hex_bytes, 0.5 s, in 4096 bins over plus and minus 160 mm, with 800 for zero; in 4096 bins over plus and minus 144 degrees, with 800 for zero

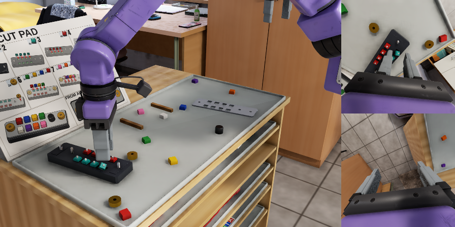R 370 242 1282, 0 100 0, -77 0 -63, 94. L -140 394 648, 0 100 0, -1 0 -100, 30. Base. Camera 469, 0 43 90, 100 1 0

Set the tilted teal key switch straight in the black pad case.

8008008008008008000007DF80383E81A7117FEB87800800800
